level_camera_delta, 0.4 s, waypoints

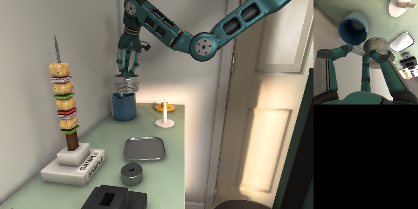R -123 85 683, -16 98 -11, 23 -7 -97, 21, tips 0 -44 152, 5 3 154, -5 3 154. Camera 294, 0 30 95, 100 0 0

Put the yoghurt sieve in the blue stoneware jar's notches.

R487504565498532500522t500531490i463479463m537479463
